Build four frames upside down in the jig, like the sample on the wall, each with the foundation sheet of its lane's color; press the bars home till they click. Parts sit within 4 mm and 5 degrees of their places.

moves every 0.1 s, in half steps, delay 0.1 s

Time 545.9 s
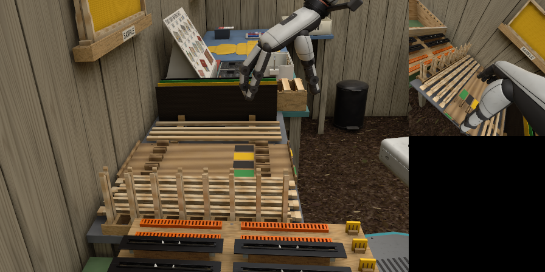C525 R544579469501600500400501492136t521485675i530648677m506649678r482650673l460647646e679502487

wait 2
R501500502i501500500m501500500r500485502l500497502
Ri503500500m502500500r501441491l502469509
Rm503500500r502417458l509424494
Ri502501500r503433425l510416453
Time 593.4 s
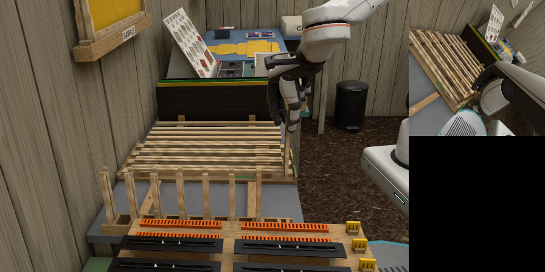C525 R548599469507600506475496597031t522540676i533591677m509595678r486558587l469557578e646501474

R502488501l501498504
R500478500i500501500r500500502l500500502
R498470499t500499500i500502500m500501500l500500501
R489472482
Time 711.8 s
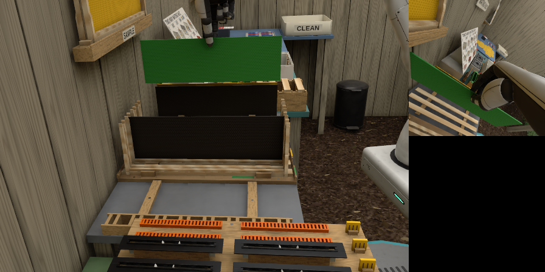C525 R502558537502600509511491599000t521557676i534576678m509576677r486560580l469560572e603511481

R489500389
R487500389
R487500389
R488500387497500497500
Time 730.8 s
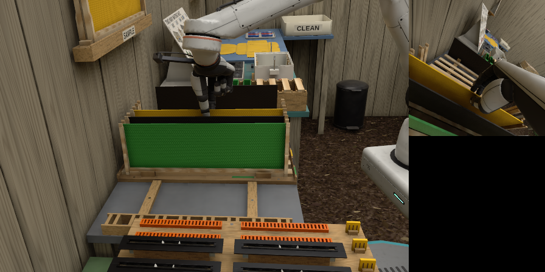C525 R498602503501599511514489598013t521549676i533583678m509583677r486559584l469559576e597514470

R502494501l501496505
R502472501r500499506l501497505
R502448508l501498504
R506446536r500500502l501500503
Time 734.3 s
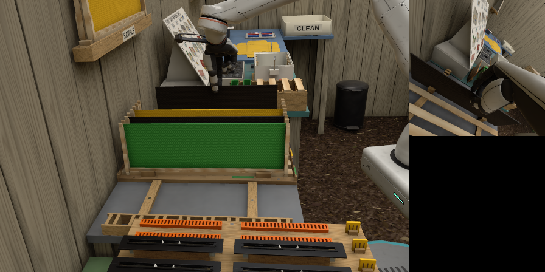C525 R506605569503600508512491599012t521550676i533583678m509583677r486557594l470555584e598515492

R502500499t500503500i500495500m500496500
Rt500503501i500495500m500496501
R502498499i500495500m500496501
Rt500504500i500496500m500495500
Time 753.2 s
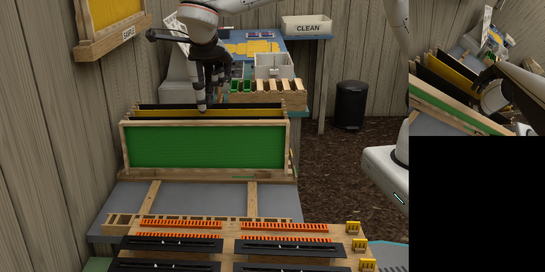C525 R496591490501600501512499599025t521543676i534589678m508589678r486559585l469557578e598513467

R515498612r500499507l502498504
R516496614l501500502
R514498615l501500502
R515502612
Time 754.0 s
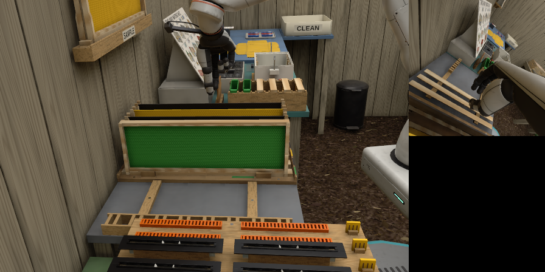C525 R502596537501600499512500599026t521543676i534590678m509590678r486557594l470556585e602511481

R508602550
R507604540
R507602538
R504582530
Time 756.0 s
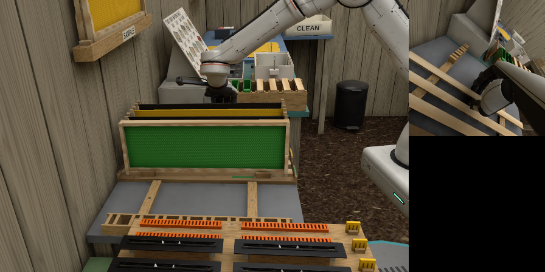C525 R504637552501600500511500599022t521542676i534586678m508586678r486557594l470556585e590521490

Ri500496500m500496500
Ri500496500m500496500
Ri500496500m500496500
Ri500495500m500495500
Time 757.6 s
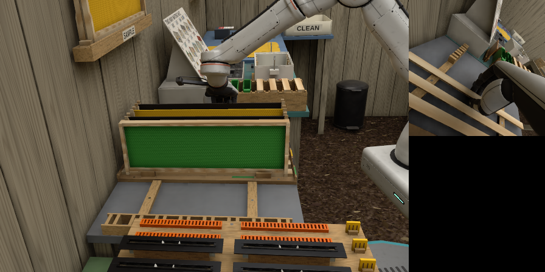C525 R504636552501600500511500599014t521544676i533579678m509579678r486558582l469558574e590520490

R500420485
R499406473498498501500r499502498
R497402461
R496402457
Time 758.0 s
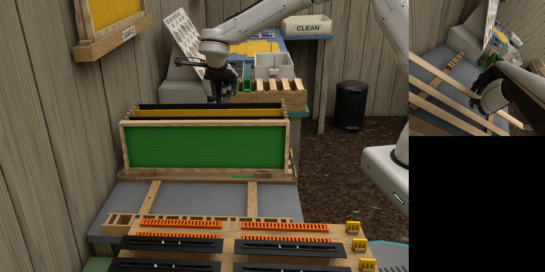C525 R504618548500600500511500599014t521544676i533579678m509579678r486560580l469559572e596516488

R496404455
R495404454
R496414441
R494428427
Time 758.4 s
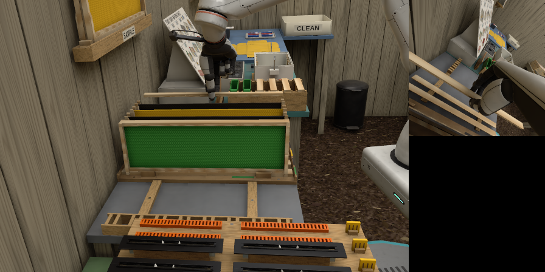C525 R502598539500600500511500599014t521544676i533579678m509579678r485560579l469559572e602512483

R491454411499500498500
R488480401
R489498395
R489502397
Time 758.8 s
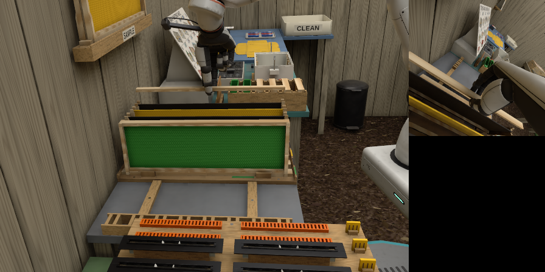C525 R500590519500600501511499599014t521544676i533579678m509579678r485560579l469559572e604510477

R489502397
R490502399
R492506415
R495510439
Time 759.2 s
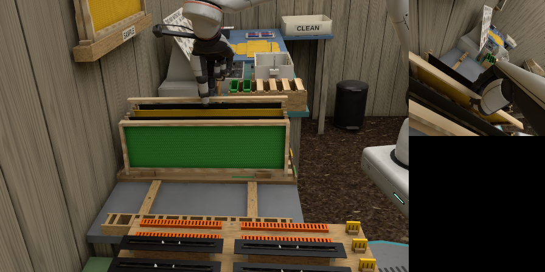C525 R497591497501600501511499599014t521544676i533579678m509579678r485560579l469559572e601511471

R496516466
R500520485
R501514498
hold
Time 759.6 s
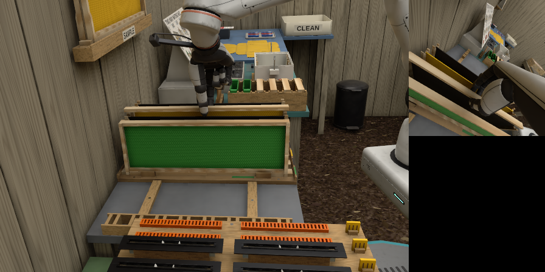C525 R496594491501600501511499599014t521544676i533579678m509579678r485560579l469559572e599513468

hold
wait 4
R501498502
hold
hold
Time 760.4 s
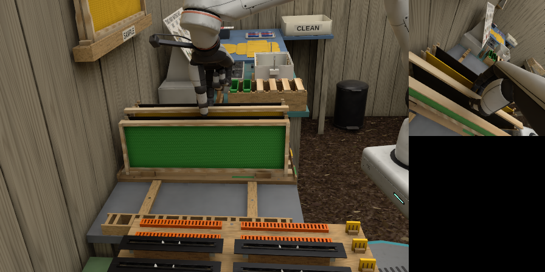C525 R496594491501600500511500599014t521544676i533579678m509579678r485560579l469559572e599513468

hold
R503504503500502500500
R504510505501504502500
R501512504
R501512502
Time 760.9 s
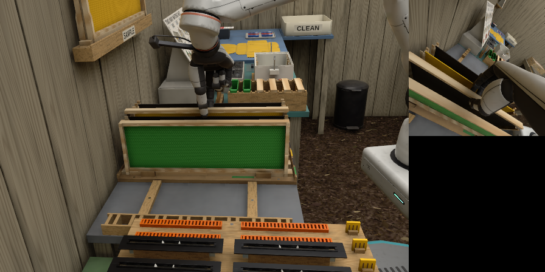C525 R496596491501600500512500599014t521544676i533579678m509579678r485560579l469559572e599513468

R502512501
R504512501
hold
hold
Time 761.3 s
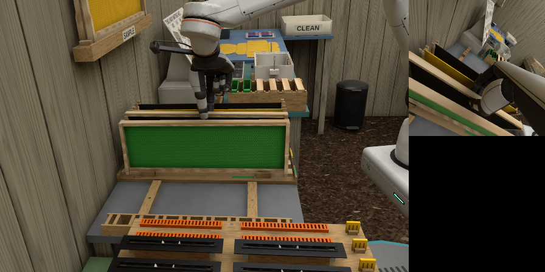C525 R496599491500600500513500599014t521544676i533579678m509579678r485560579l469559572e598513468

hold
hold
R501498502t502528491i498487495m499487494r500501500
R501500502t503536487i497483493m499483492
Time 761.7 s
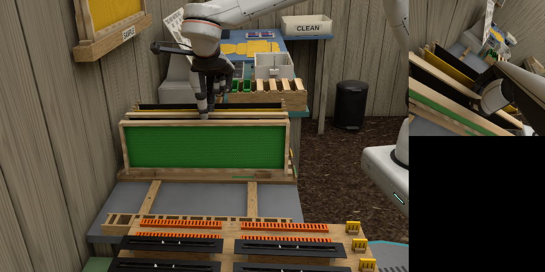C525 R496599491500600500513500599014t521544676i534579678m509579678r485560579l469559572e598513468

R502502501t503536486
R502502499t503537486i496482493m499482491
R502506499
R502510499
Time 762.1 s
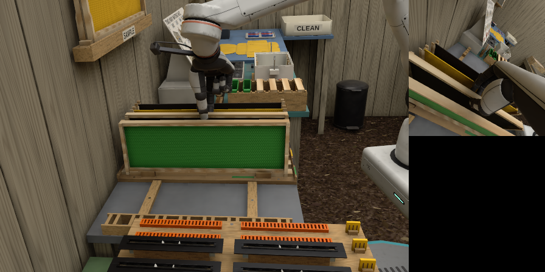C525 R496599492500600500513500599013t521545676i535579678m509579678r486561580l469559572e598513468

R502512501
R502516501
hold
hold
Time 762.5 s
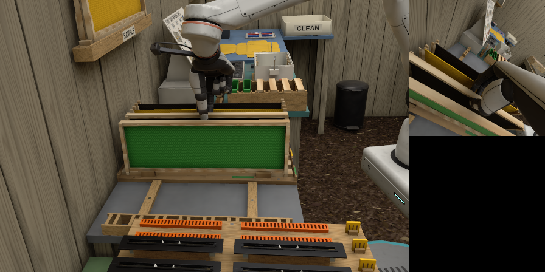C525 R496600492500600500513500599013t521545676i535578678m510578678r486561580l469559572e598513468

R502506499t503529490i496487495m498487494
R502500499t501510497i499496498m499495498
Rt500499500i500501500m501500500
R502500501t500499500m501501500
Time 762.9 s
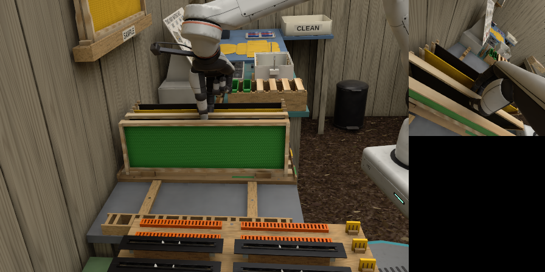C525 R496599491500600500513500599014t521544676i534579678m509579678r486561580l469559572e598513468

R502496501t500499500i500502500m500502500
R502488501t500499500i500502500m500502500
R502474499t500496500i500507500m500507500r500499502l500499502
R501462504t500496500i500509500m500509500r500498506
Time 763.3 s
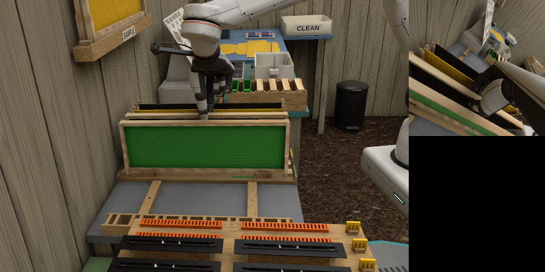C525 R496599492500600500513500599019t521541677i535581678m510581678r486561580l469559572e598513468

R504462522t500498500i499507500r500498505l501497507
R506468544499500498500t500502500m499503500r500498509l501499504
R510480572t500504500l502497505
R512492594t500504500r500499506l501498504
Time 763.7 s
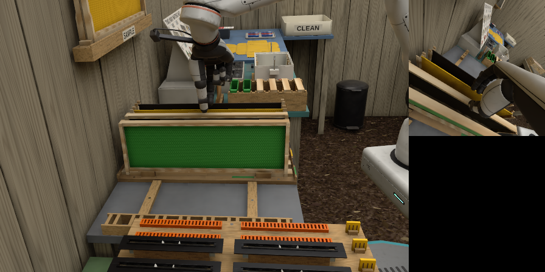C525 R497591496501600500512500599030t521539677i534590678m509590678r486558587l469556578e600512470

R516500606
R514500606r500500502l500500502
R513508602l501501502
R513518596r500500501
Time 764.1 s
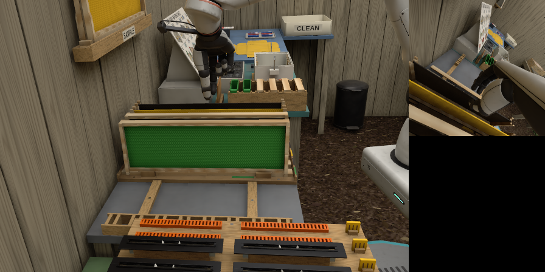C525 R499591517501600499512501599026t521542677i534590678m509590678r486557593l470554582e602511476

R512546580l500501502
R509572560
R507592540
R506596527
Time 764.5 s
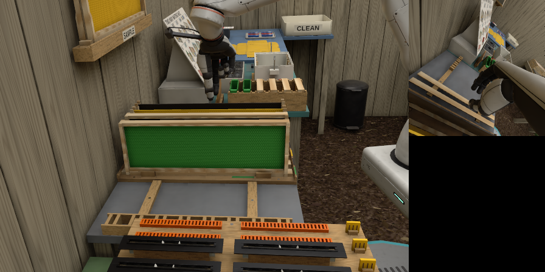C525 R502600535501600499512501599026t521542677i534590678m509590678r486557594l470556584e601512482

R504600522
R504596522
R505576517
R505552511
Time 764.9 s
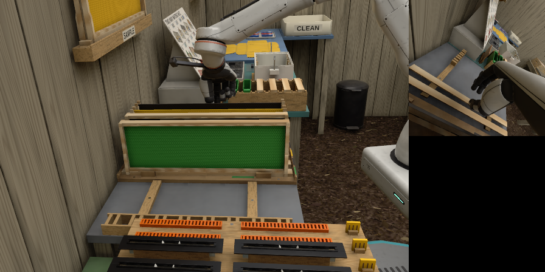C525 R502621540501600499512500599026t521542677i534590678m509590678r486557594l469556585e595516485

R503526503
hold
hold
hold
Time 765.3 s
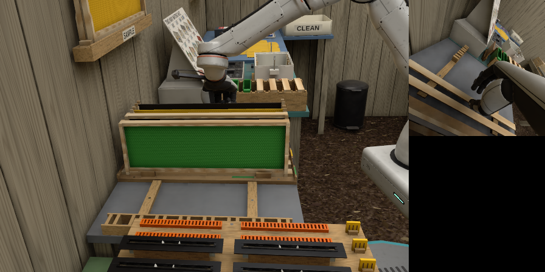C525 R503629542501600500512500599026t521542677i534590678m509590678r486557594l469556585e593518486

hold
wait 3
R501520498498502501500
R503538497
R503538503
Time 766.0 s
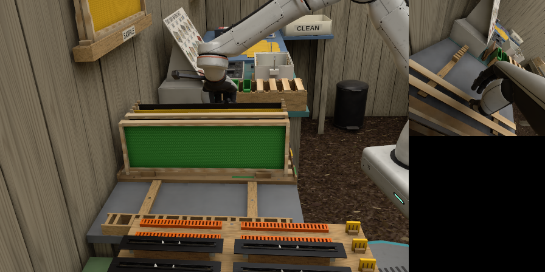C525 R503630542501600499513500599026t521542677i534590678m509590678r486557594l469556585e592518486

R503522510t500503500i500497500m500497500
R503512510t500501500i500495500m500495500
R502504506i500495500m500495500
Rt500499500i500495500m500495500
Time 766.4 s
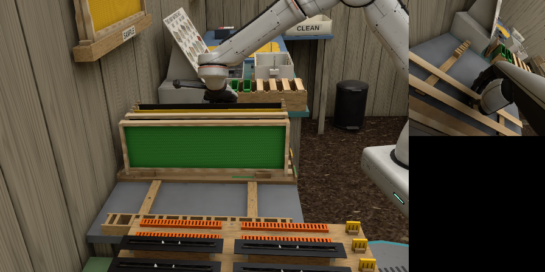C525 R503637543501600499513501599022t521544677i534587678m509587678r486557594l469556585e590520487

R502498499i500495500m500495500
Ri500494500m500495500
Ri500494500m500495500
Rt501505499i500498499m500499499
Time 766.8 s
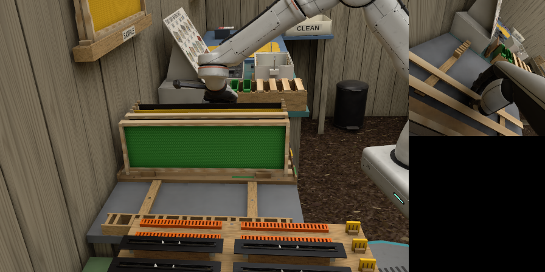C525 R503637543501600499513501599017t521542677i534581678m509581678r486557594l469556585e590520487

Rt501513497i499497498m500497498r500501497l501500498
Rt502520494i498494497m500494496r500500496l501501496
Rt502520494i498491497m499492496r500500496
R502494499i498490497m499491496r500500496l501501496
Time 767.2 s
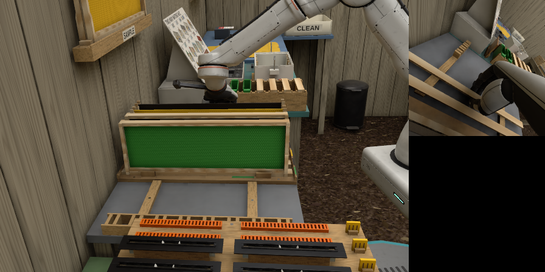C525 R503637543501600499513501599014t521545676i534580678m509581678r486557591l470556582e590520487

R502470499r500500496l501501497
R501440498498500501500i498490496r500501496l501501497
R500410492r500501496l500501497
R500396485
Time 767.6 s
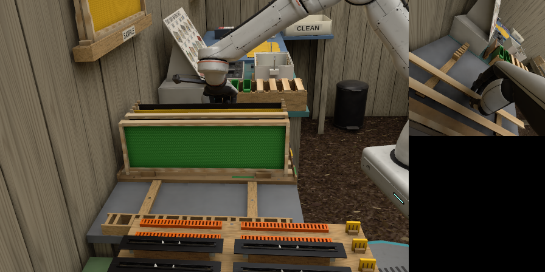C525 R503631543500600499513501599014t521545676i534580678m509580678r486558586l470558578e592518486

R500390479r499501496l500501497
R500388477
R498392471r499501497l500501497
R496398464
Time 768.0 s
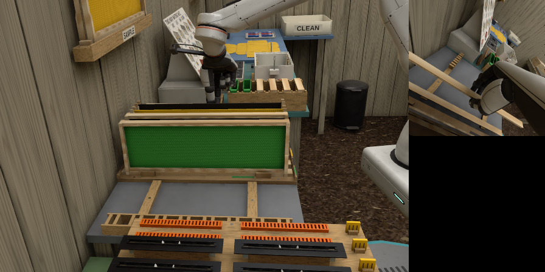C525 R503608539500600498513502599014t521545676i534580678m509580678r486559582l470559574e600513483

R495424437r500502498
R491452411
R489480395
R488494391
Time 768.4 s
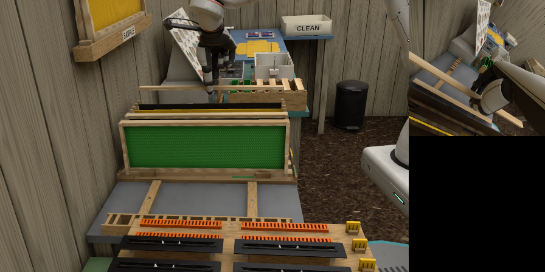C525 R501591526500600499513501599014t521545676i534580678m509580678r486560580l469560572e603511479

R490506407
R492510427
R496518457
R501522481
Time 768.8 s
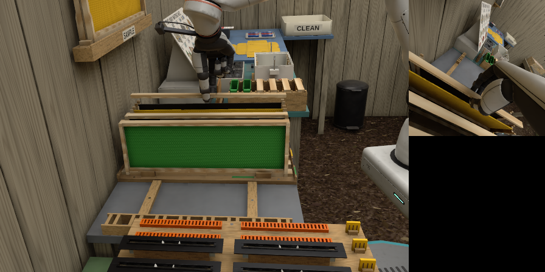C525 R498591507500600499513501599014t521545676i534580678m509580678r486560580l469560572e601511473

R502516493
hold
hold
R502498501498500501500
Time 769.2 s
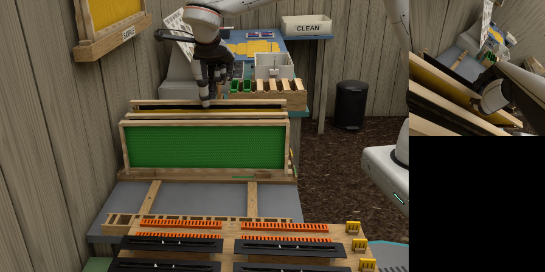C525 R498594504501600499513501599014t521545676i534580678m509580678r486560580l469560572e600512472

hold
hold
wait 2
R501498502
hold
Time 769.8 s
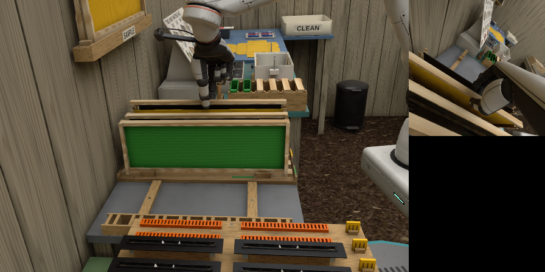C525 R498594504501600498513502599014t521545676i534580678m509580678r486560580l469560572e601512472

hold
hold
R504504499502500499500
R504510499504498499500
R502514499504498499500
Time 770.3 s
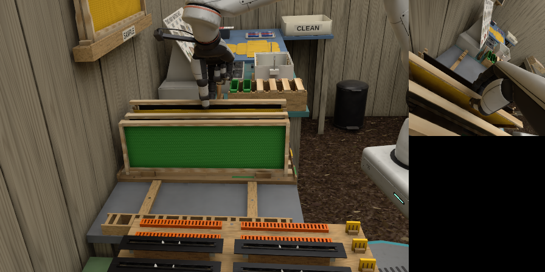C525 R498595504501600498513501599014t521545676i534580678m509580678r486560580l469560572e600512472

R502514499504500499500
R504514499
R502514501
R502508501
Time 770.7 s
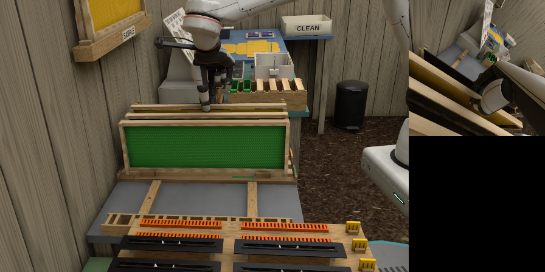C525 R498598504502600501513499599014t521545676i534580678m509580678r486560580l469560572e599512472

hold
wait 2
R501500502t502528491i497486495m499486494
R501502502t503535487i496482493m499483492
R501504502t504536487
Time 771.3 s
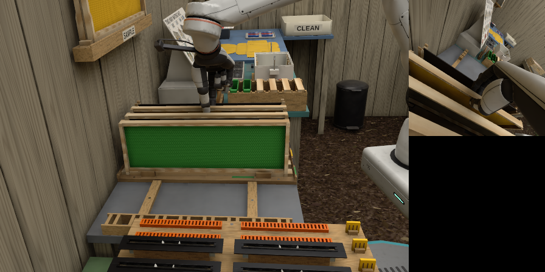C525 R498599504502600501513499599013t521545676i534579678m509580678r486560580l469560572e599513472

R502506499t504536486i496482493m499483491
R502510499
R502514501
R502516501
R502516501
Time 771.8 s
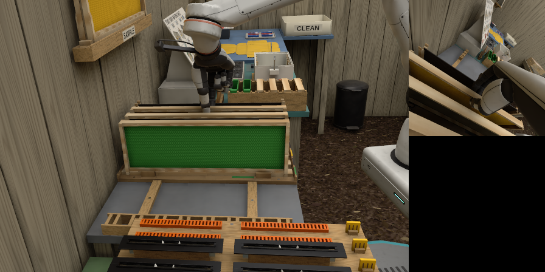C525 R498600504501600501513499599013t521546676i533579678m509579677r486560580l469560572e599513472

hold
R502516499
hold
hold
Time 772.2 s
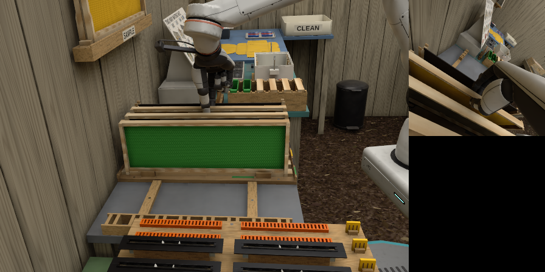C525 R498600504501600501513499599012t521545676i533579678m509579677r486560580l469560572e599513472

R502510501t502519495i499491497m499492497
R502502501t500501500i500499500m500499500
Rt500499500i500501500m500501500
R502502499t500499500i499502500m500502500
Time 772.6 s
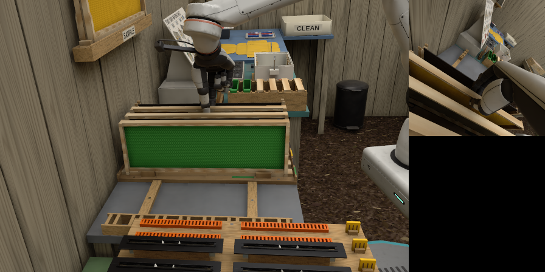C525 R498600504501600501513499599015t521543677i533580678m509580678r486560580l469560572e599513472

R502496499t500499499i499502499
R502486499t500498500i500503500m500502500
R502474501t500496500i500509500m500508500r500500504l501497503
R504464505t501498500i501508500r500498505l500498504
